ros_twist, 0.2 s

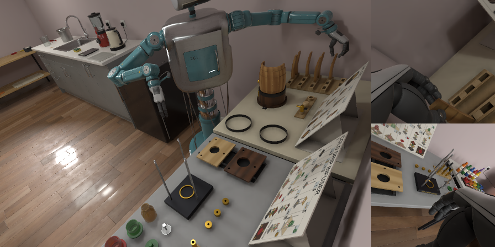R 412 -271 962, 0 0 -100, 100 0 0, 59, tips 15 10 124, 24 84 125, 6 84 125. L 227 773 944, -3 -3 -100, -72 -69 4, 18, tips 15 -30 124, 23 -63 125, 6 -63 125. Base. Camera 1385 -138 1575, -80 -3 -60, 11 97 -21

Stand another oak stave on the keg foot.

right_twist: {linear: {x: 0.000, y: 0.000, z: 0.000}, angular: {x: 0.00, y: 0.00, z: 0.00}}
right_gripper: {position: 0.060}
right_thumb: {thumb_x: 0.000, thumb_y: 0.000, thumb_z: 0.000}
right_index: {index_x: 0.000, index_y: 0.000, index_z: 0.000}
right_middle: {middle_x: 0.000, middle_y: 0.000, middle_z: 0.000}
left_twist: {linear: {x: 0.004, y: -0.003, z: -0.005}, angular: {x: 0.00, y: 0.00, z: 0.00}}
left_gripper: {position: 0.010}
left_thumb: {thumb_x: 0.000, thumb_y: -0.015, thumb_z: 0.000}
left_index: {index_x: 0.000, index_y: 0.015, index_z: 0.000}
left_middle: {middle_x: 0.000, middle_y: 0.015, middle_z: 0.000}
cmd_vel: {linear: {x: 0.000, y: 0.000}, angular: {z: 0.00}}
